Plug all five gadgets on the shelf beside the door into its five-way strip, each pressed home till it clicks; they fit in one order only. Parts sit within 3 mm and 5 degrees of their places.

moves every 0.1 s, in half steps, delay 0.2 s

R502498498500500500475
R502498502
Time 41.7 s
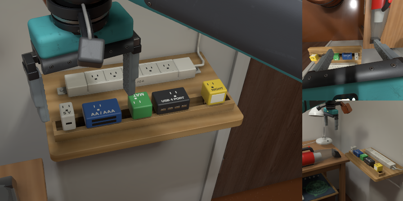C543 R487593342500600500411500454110

R499498508500498500500
R492506523500488500500
R485516540500474500500
R477534559500454500500
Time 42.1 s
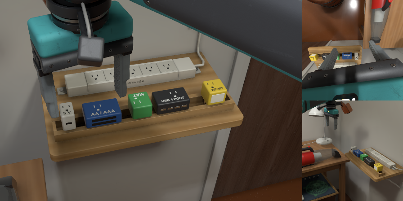C543 R486593343500600500412500453085

R473550572500438500500
R467566582500422500500
R466578589500410502500
R463586593500402502500
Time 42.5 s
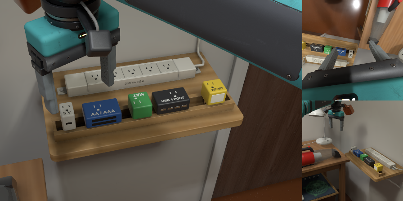C543 R482600353500600500428500430085

R463588593500398502500
R463588593502402500500
R464588591502408500500
R469588584502424500500
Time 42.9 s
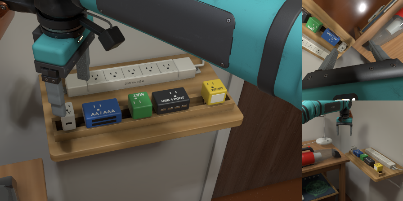C543 R475615369500600499479499402085

R473588572500444502500
R480588555500466502500
R487586540500482502500
R493582525502492500500
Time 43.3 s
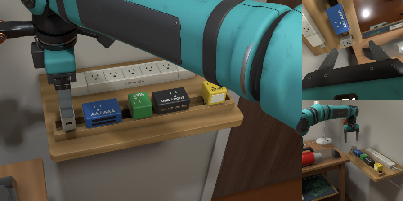C543 R469631384500600500522500403085

R498574512
R499560504
R502542500
R502524500
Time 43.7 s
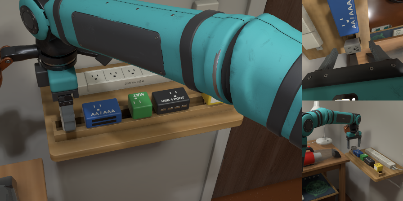C543 R467646388500600500528500404085

hold
hold
hold
hold
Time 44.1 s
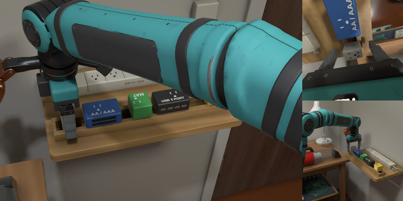C543 R467650388500600500528500404085

hold
R502496498
R504494499
hold
hold
R502496498
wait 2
R502496500500500500460
R502496500500500500460
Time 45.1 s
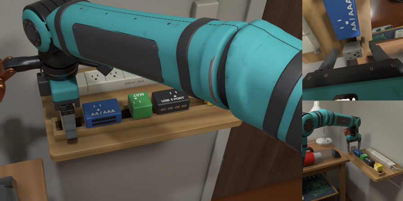C543 R468649388500600500528500404085

R502498500500500500460
R502498498500500500460
R502498498500500500490
R502498498500500500490
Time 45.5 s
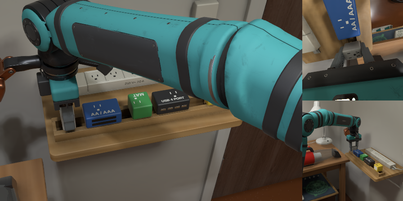C543 R467649388500600500528500404041

R502494498500500500490
R502482498
R502464500
R506434503
R512416512
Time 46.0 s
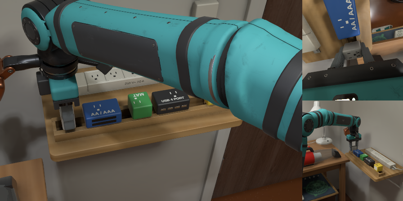C543 R467647388500600500528500404041

R527422531
R543446554
R558474575
R568488587
